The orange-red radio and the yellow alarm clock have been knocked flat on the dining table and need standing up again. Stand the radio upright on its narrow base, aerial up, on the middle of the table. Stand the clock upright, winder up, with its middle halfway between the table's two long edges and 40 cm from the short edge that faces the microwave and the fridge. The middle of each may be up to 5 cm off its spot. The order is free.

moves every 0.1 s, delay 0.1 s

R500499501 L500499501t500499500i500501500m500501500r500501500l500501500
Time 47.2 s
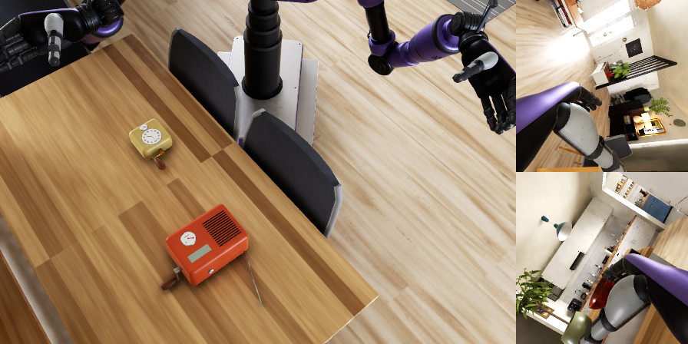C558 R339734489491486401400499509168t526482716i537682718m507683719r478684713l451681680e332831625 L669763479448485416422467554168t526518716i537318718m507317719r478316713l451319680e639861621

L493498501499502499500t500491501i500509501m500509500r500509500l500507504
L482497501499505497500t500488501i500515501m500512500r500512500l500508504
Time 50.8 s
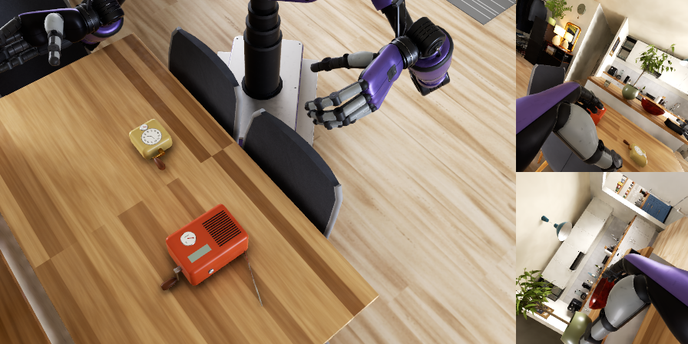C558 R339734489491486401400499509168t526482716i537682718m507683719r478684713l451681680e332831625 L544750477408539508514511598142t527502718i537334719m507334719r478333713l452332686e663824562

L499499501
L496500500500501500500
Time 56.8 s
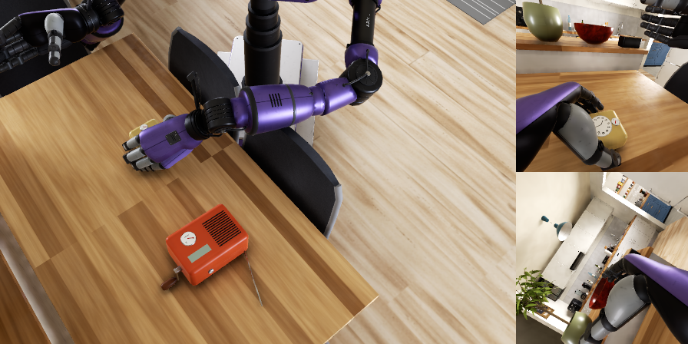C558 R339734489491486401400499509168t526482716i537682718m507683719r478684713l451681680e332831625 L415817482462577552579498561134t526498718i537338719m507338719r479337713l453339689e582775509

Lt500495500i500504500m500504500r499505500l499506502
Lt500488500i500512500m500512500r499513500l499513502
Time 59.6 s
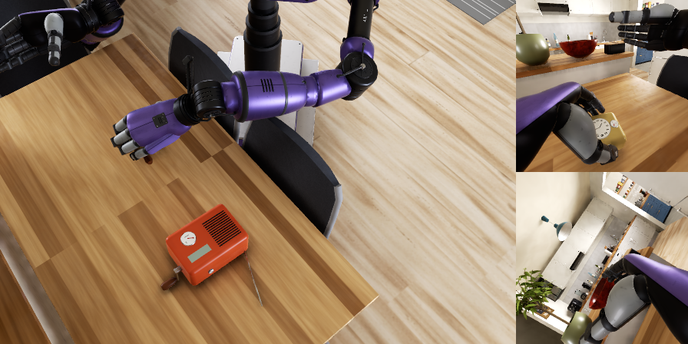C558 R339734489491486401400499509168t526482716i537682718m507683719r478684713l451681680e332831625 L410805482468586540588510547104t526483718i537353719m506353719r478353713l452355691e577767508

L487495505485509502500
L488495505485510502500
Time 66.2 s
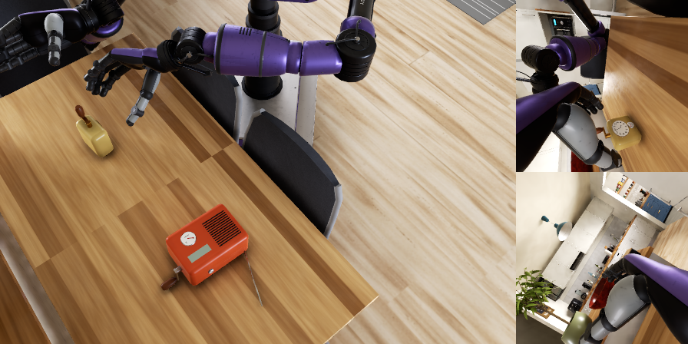C558 R339734489492486401400499509168t526482716i537682718m507683719r478684713l451681680e332831625 L392790495444560443570498429138t526501718i537337719m507336719r478336712l452333687e572743507

R515505489505497507500t500503501m500498500e493493498 L545482488501497499500e540496495
R518506487506496509500t500499500i500499500e491490499 L547485485501496499500e542496497
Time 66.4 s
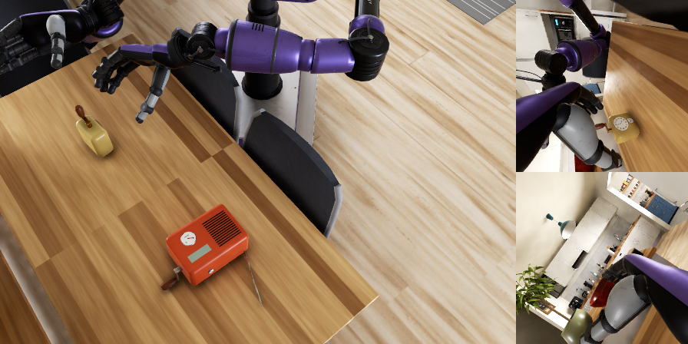C558 R342735487494489401400494507168t526485717i537681719m507682719r478682713l451679681e331830626 L401786494444560443571499430138t526500718i537337719m507336719r478336712l452333687e580741506

R520507485506494510500i500501500e489488500 L548486485501496499500e543497498
R524508482508493512500e486485499 L549486485501497498500e542497500
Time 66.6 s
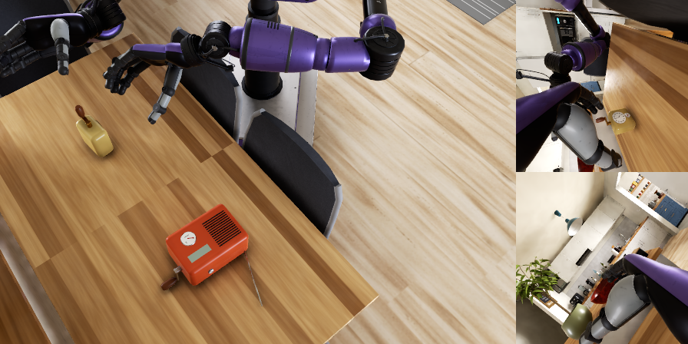C558 R346737484498493400401487503168t526484717i537679719m507681719r478682713l451679681e329828627 L412782490445560441573499431138t526501718i537337719m507336719r478336712l452333687e590739505

R527510479509492514500e485482497 L549486484501496498500e542497502
R528509479509492515500e485480494 L548485483501496498500e540497503
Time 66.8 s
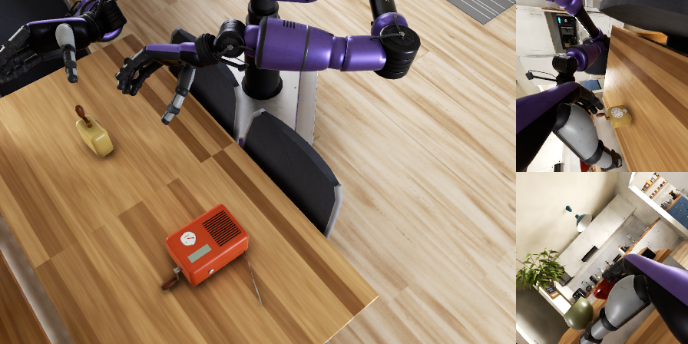C558 R352739479503499400403477497168t526484717i537681719m507681719r478682713l451679681e326825627 L422779487446560440574499433138t526501718i537337719m507336719r478336712l452333687e601738505

R529510479510492514500e485480492 L548486485501496498500e539497504
R529509479510491514500e487478489 L549486484500496498500e539497507
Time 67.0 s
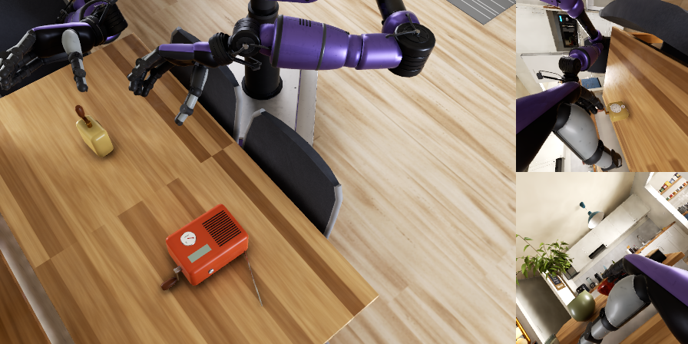C558 R358742474508506400406467491168t526484717i537681719m507681719r478682713l451679681e322821627 L433776483447560439576500435138t526501718i537337719m507336719r478336712l452333687e611737506

R529508478510491514500e488478487 L550486484501495498500e538498508
R529509479510491515500e489479484 L549486484501495498500e537499510
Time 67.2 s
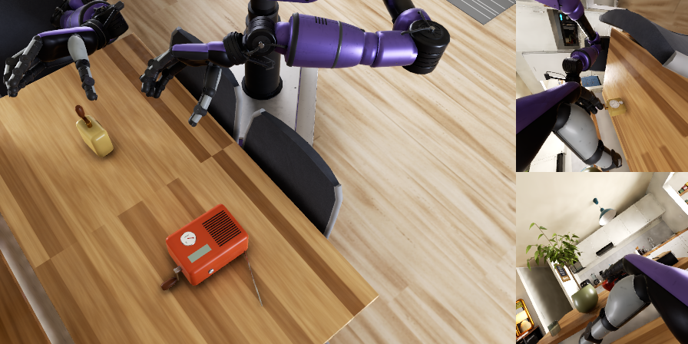C558 R365745469512514402411458483168t526484717i537681719m507681719r478682713l451679681e320816624 L444773480449559438577500437138t526501718i537337719m507336719r478336712l452333687e621735508

R529509478509491515500e492480482 L548486483501496498500e536499510
R530510478509491514500e494481480 L549487483501496497500e535500511
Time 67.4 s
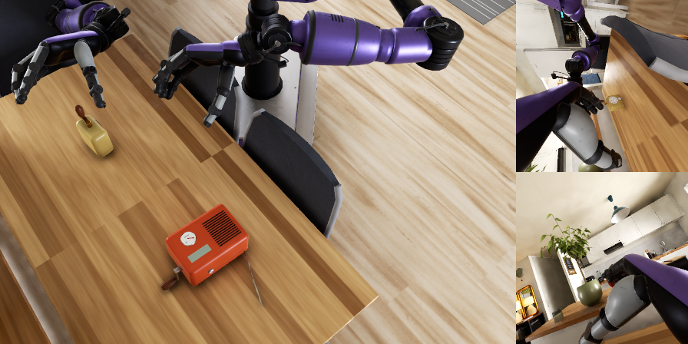C558 R372748464515523404417449475168t526483717i537681719m507681719r478682713l451679681e317811621 L454770477451559436579500439138t526501718i537337719m507336719r478336712l452333687e630735510

R530508478509491514500 L549485483501496498500e535500513
R530508478510491514500 L549485485501495498500
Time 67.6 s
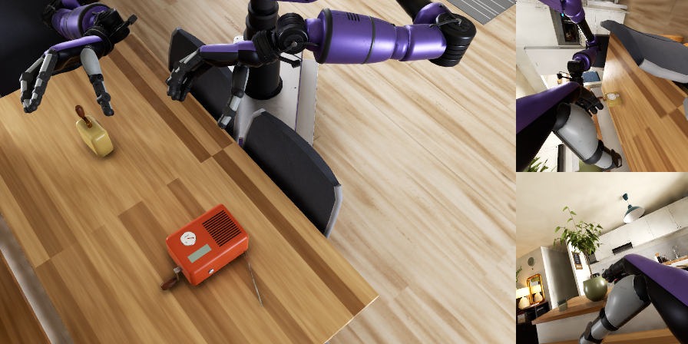C558 R378751459518531406425443467168t526483717i537681719m507681719r478682713l451679681e316807617 L465767473452560436580499440138t526501718i537337719m507336719r478336712l452333687e639734514

R531508478510491514500 L549486484500495498500
R531508478509491514500 L549485483500495498500
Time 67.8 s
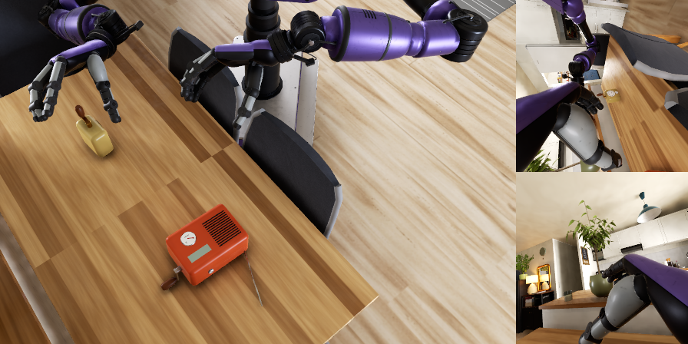C558 R385753454519540410434438458168t526483717i537681719m507681719r478682713l451679681e315803612 L475764470454560434582500443138t526501718i537337719m507336719r478336712l452333687e648734517

R531508478509491514500e505485470 L549485484501496498500e528501515
R531508478508491514500e507484468 L549485484501496498500e527500516
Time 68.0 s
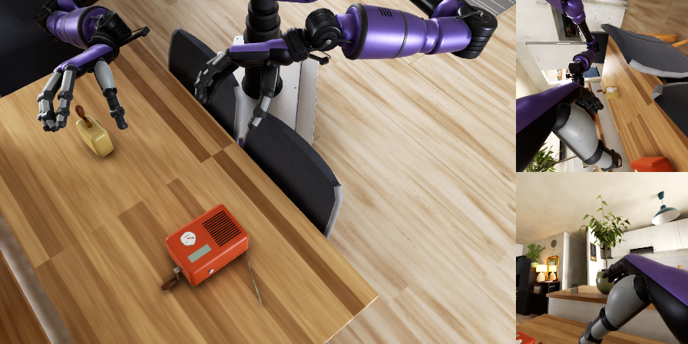C558 R391756449519548415443434450168t526483717i537681719m507681719r478682713l451679681e316800606 L486761466456560433583499445138t526501718i537337719m507336719r478336712l452333687e656734521

R531507478508491514500e510485466 L549485483501495499500e525502516
R532508477508491514500e513487464 L549486484501495499500e523503516
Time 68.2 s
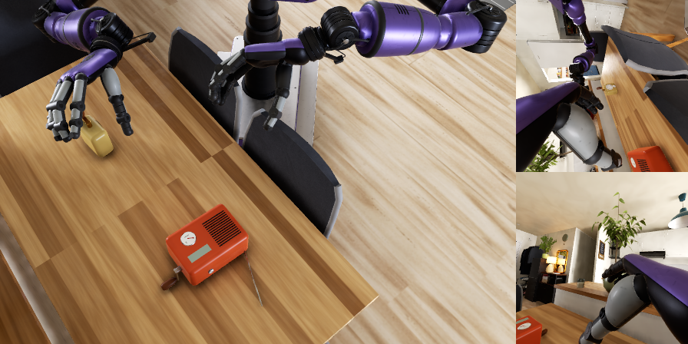C558 R398759444519556419454432442168t526483717i537681719m507681719r478682713l451679681e317796599 L497758463457560432584499446138t526501718i537337719m507336719r478336712l452333687e664734526

R532507477508492514500e515486462 L549485483501495498500e521503515
R532508477508492513500e518486462 L549484484501496498500e519503515
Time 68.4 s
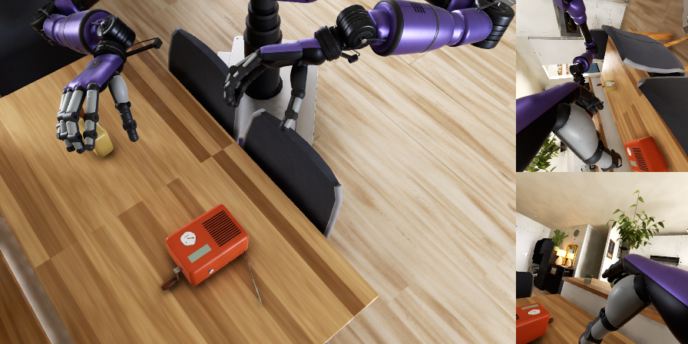C558 R405762439516564425466432435168t526483717i537681719m507681719r478682713l451679681e319792592 L507755459459560431586500449138t526501718i537337719m507336719r478336712l452333687e671734531

R533507477508492513500e520486462 L549485484501496498500e518503515
R533508477508492514500e522486462 L549485483500495499500e516503514
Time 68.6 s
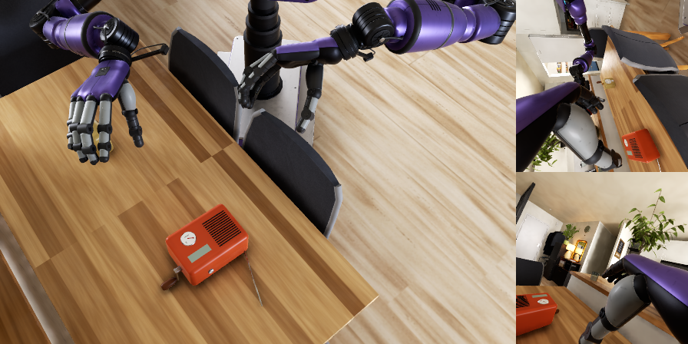C558 R411765434513571430477434429168t526483717i537681719m507681719r478682713l451679681e322788584 L518752456461560431587499450138t526501718i537337719m507336719r478336712l452333687e676734536

R533508477507492514500e524486462 L546487484500495499500e513502512
R533508477507492513500e526485462 L540488486501496499500e510502509
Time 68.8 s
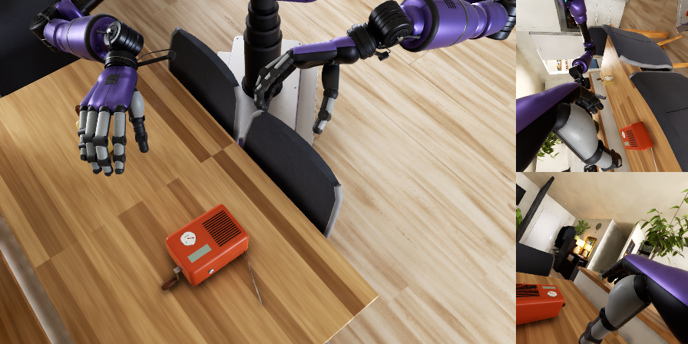C558 R418768429509577436489437423168t526483717i537681719m507681719r478682713l451679681e326783576 L528749452463560429588499453138t526501718i537337719m507336719r478336712l452333687e682735540

R533508477507492513500e529485462 L533490489501496498500
R534508476507492513500e532484463 L526491491
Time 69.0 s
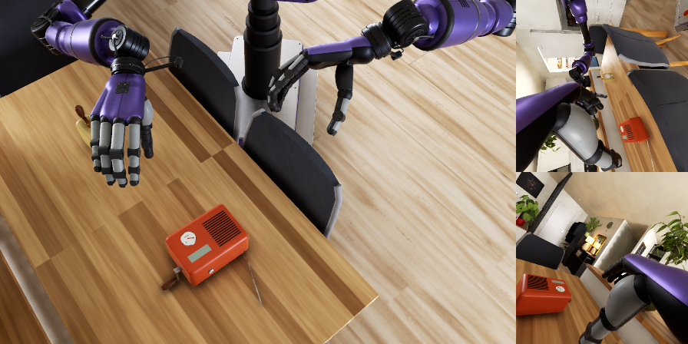C558 R424770424504582442500442418168t526483717i537681719m507681719r478682713l451679681e331778568 L536747450464560429589500454138t526501718i537337719m507336719r478336712l452333687e686735544

R535509476506492513500e535484464 L517494495500497499500
R534508477506493513500 L508497498
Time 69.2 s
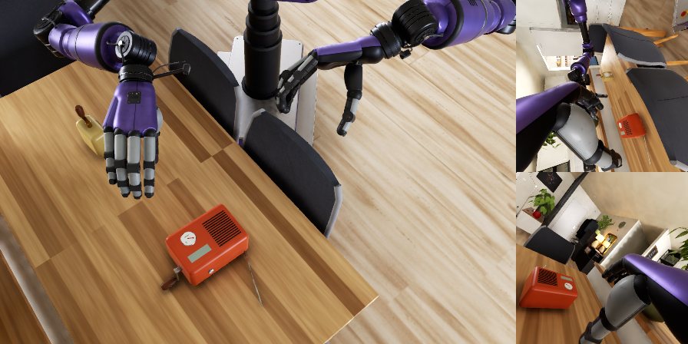C558 R431773419498586449511449415168t526483717i537681719m507681719r478682713l451679681e337773560 L542745448465561429590499455138t526501718i537337719m507336719r478336712l452333687e688735547

R534510477506493513500
R534510476506492513500
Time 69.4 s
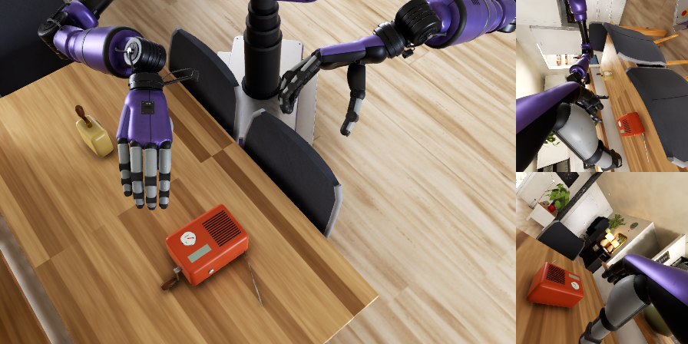C558 R438776414491589454521457412168t526483717i537681719m507681719r478682713l451679681e345768552 L543745447466561428590499457138t526501718i537337719m507336719r478336712l452333687e688734547

R535510477506492513500
R535509477505492513500e547483471
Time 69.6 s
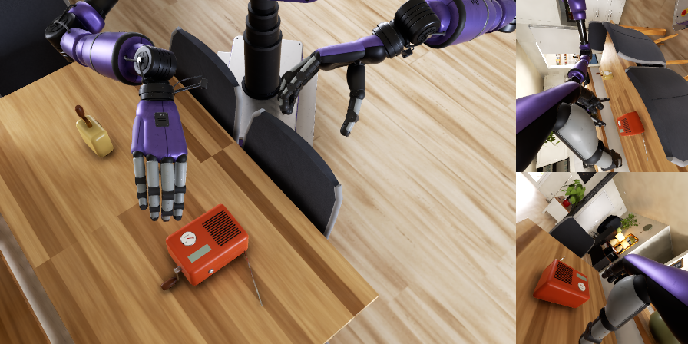C558 R444779409484591461531467411168t526483717i537681719m507681719r478682713l451679681e354763545 L543745447467561428590499457138t526501718i537337719m507336719r478336712l452333687e688734547

R536510477504493513500
R535511476504493513500
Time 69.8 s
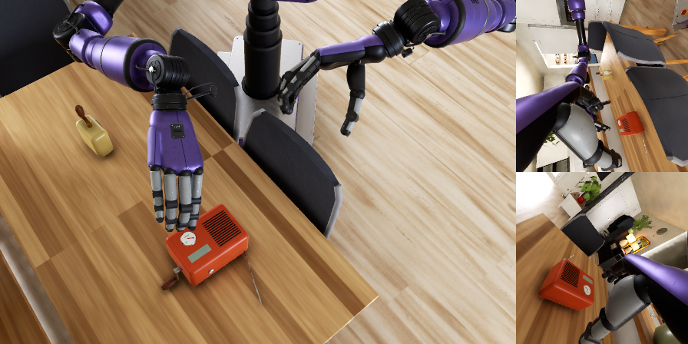C558 R451782404476591466539477411168t526483717i537681719m507681719r478682713l451679681e364757538 L543745447467561428590499457138t526501718i537337719m507336719r478336712l452333687e688734547

R535511478504492513500
R533509479504492512500
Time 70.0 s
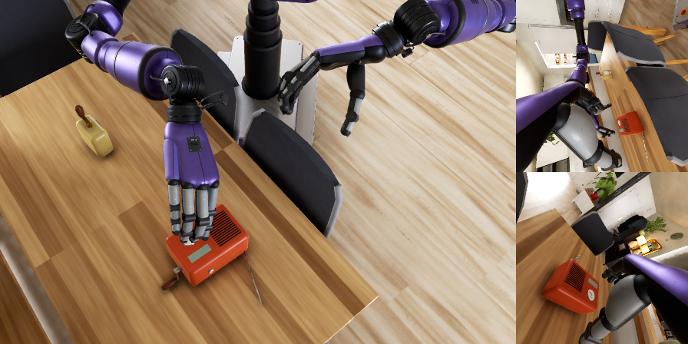C558 R458785399468590471546488412168t526483717i537681719m507681719r478682713l451679681e376752533 L543745447467561428590499457138t526501718i537337719m507336719r478336712l452333687e688734547

R530508481502493511500 L500498502
R526507484500494509500
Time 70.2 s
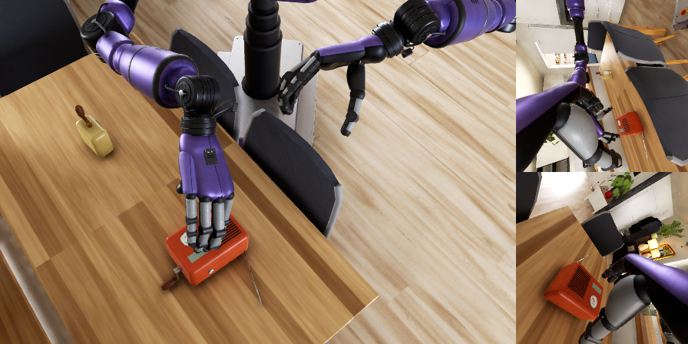C558 R464787394461589475551499414168t526483717i537681719m507681719r478682713l451679681e389747528 L543745447467561428590499457138t526501718i537337719m507336719r478336712l452333687e688734547

R521506488499495507500
R516504491499496505500
